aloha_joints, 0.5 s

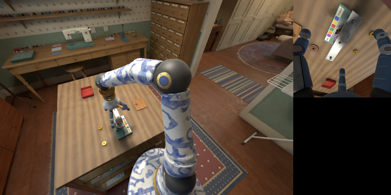R joints 11 26 48 103 -22 61 -58, 451 198 166, 0 -1 -100, -24 97 -1, 142, tips 0 -81 147, 70 40 147, -70 41 147. Torso joints 510. Base. Camera 18 129 720, 67 -19 -72, -28 -96 0
[0.184, 0.456, 0.840, 1.799, -0.392, 1.062, -1.014, 1.00, 0.000, -0.081, 0.147, 0.070, 0.040, 0.147, -0.070, 0.041, 0.147, 0.510, 0.000, 0.000, 0.000]

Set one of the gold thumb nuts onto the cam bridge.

[0.173, 0.458, 0.879, 1.813, -0.408, 1.062, -1.068, 0.87, 0.000, -0.069, 0.147, 0.059, 0.034, 0.146, -0.060, 0.035, 0.147, 0.510, 0.000, 0.000, 0.000]
